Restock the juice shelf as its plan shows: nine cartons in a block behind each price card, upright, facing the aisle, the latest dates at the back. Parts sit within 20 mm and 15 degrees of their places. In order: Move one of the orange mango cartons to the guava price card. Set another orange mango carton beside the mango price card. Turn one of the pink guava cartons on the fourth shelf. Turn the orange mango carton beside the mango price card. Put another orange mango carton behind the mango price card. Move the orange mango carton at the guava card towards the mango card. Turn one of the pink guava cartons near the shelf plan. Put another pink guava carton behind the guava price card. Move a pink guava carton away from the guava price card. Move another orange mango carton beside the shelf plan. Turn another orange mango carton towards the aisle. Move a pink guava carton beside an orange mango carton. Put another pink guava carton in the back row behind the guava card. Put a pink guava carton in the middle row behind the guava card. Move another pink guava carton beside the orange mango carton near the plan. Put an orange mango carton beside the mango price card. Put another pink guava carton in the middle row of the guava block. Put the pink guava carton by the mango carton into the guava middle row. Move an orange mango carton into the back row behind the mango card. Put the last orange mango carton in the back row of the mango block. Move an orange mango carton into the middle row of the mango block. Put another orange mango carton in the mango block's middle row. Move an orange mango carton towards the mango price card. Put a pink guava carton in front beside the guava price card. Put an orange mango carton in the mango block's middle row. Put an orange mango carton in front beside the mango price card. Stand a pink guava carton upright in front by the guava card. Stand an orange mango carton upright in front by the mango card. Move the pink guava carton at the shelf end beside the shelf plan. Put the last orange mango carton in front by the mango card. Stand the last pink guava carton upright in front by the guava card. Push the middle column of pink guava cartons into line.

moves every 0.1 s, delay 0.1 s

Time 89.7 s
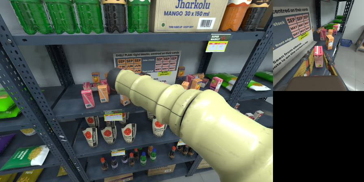C532 R527575377568543559566500425032e540537249 E490532

R502506498
R502501499
hold
hold
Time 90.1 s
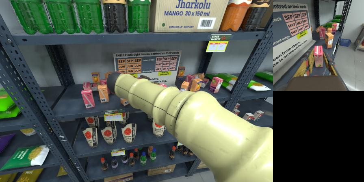C532 R528578377569543558565500424035e539537250 E490532

hold
hold
hold
R492493491
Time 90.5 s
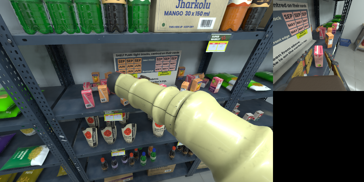C532 R528579377569543558565500424048e539537250 E490532

R482487484500499500510
R476485484498496501500
R475486490497494503500
R473487499497493503500
